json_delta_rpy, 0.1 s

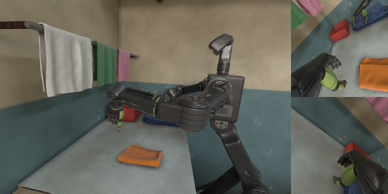R 456 -4 137, 21 2 -98, 97 12 21, 45, tips 15 17 125, 21 77 125, 4 77 126, -12 77 121, -27 79 109. L 486 386 193, 5 -8 -100, -61 79 -9, 49, tips 14 -15 125, 21 -79 125, 4 -79 125, -13 -80 121, -28 -82 109. Base. Camera 106 967 487, 37 -90 -21, -92 -39 4

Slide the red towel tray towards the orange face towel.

{"right": {"position": {"x": 6.1, "y": -2.2, "z": 2.6}, "rotation": {"roll": -0.1, "pitch": 0.2, "yaw": 0.0}, "grip": 0.48}, "left": {"position": {"x": 1.5, "y": -7.4, "z": -0.2}, "rotation": {"roll": -0.3, "pitch": 0.0, "yaw": 0.5}, "grip": 0.47, "thumb": {"thumb_x": 0.5, "thumb_y": -3.5, "thumb_z": -0.5}, "index": {"index_x": 0.0, "index_y": 1.9, "index_z": 0.0}, "middle": {"middle_x": 0.0, "middle_y": 1.7, "middle_z": 0.0}, "ring": {"ring_x": 0.0, "ring_y": 1.5, "ring_z": 0.0}, "little": {"little_x": -0.1, "little_y": 1.4, "little_z": 0.2}}}
